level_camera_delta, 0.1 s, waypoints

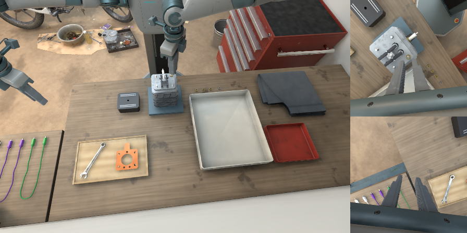R -513 586 356, 0 100 0, 91 0 -41, 33. L 4 594 521, 0 100 0, 40 0 92, 18. Base. Camera 813, 2 90 44, 100 -2 0

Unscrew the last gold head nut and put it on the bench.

R499500500 L500516501500499500500 B500500499
